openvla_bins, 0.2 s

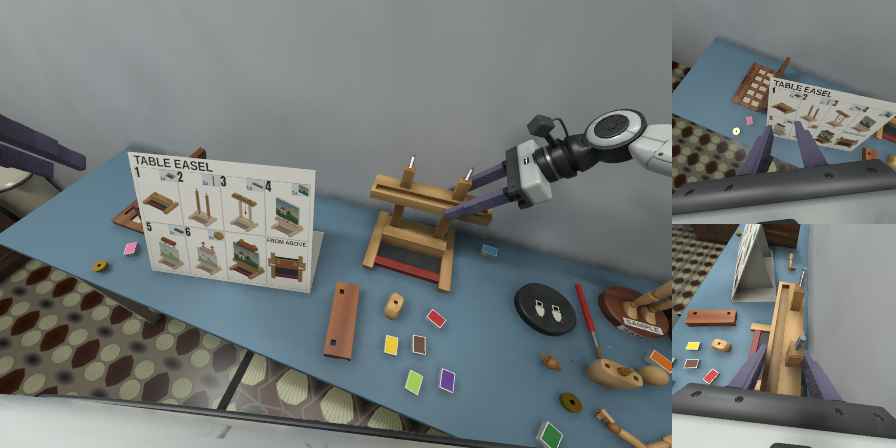R 261 -49 576, -60 31 74, 35 -73 59, 61. L -416 -90 390, 5 18 98, 98 -22 0, 40. Base. Camera 607, 0 -63 -78

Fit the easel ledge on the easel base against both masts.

128 141 145 128 128 128 101 128 128 128 128 128 128 80 128 128 128
